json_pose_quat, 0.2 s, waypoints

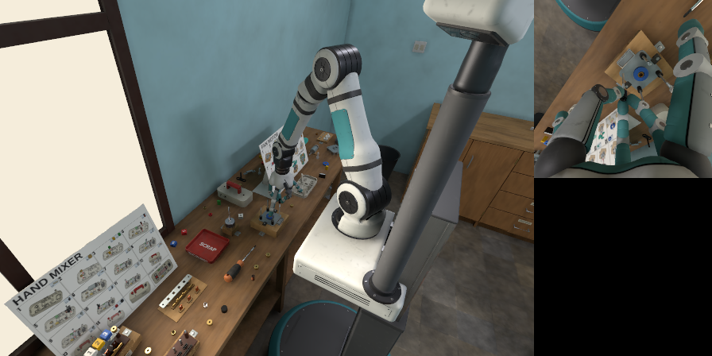R 403 -164 144, 0 0 -100, 98 -18 0, 9, tips 0 -11 147, 102 -33 138, 8 11 147, -8 11 147, -101 -33 139. Base. Camera -15 674 958, 40 -69 -60, -86 -51 2
{"arm": {"position": [0.403, -0.164, 0.144], "rotation": [0.001, 0.767, 0.641, 0.002], "gripper": 0.009, "thumb": [0.000, -0.011, 0.147], "index": [0.102, -0.033, 0.138], "middle": [0.008, 0.011, 0.147], "ring": [-0.008, 0.011, 0.147], "little": [-0.101, -0.033, 0.139]}, "base": [0.000, 0.000, 0.000]}

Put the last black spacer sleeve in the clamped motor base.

{"arm": {"position": [0.403, -0.164, 0.140], "gripper": 0.000, "thumb": [0.000, -0.007, 0.145], "middle": [0.006, 0.008, 0.145], "ring": [-0.005, 0.008, 0.145]}}
